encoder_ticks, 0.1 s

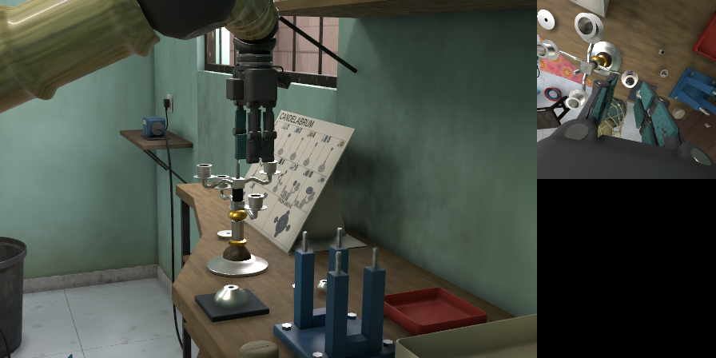R joints 118 28 73 95 -66 -86 -120, 752 -30 1070, 0 0 -100, 3 -100 0, 38. Torso joints 561. Camera 282 -1122 1259, 41 89 -20, 91 -41 1
3389,2368,2883,3123,1295,1071,683,38,561

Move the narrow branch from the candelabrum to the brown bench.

3391,2311,2889,3087,1312,1072,724,38,562
